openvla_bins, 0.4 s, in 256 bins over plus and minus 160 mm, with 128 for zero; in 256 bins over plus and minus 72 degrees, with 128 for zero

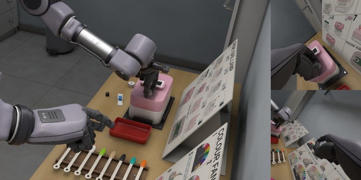R -96 107 693, 35 66 66, 83 -54 11, 0, tips 32 78 95, 26 110 122, 5 41 64, -11 37 59, -27 36 54. L 45 4 1218, -9 84 53, -33 47 -82, 18, tips 14 -30 124, 22 -63 125, 5 -63 125, -12 -43 56, -28 -40 50. Base. Camera 759, 10 -84 -53

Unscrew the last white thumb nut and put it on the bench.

128 128 128 128 128 128 0 128 128 128 128 128 128 128 128 128 128 128 128 128 128 128 128 128 128 136 62 87 11 128 128 128 128 128 128 128 128 128 128 128 128 128 128 128 128 128 128
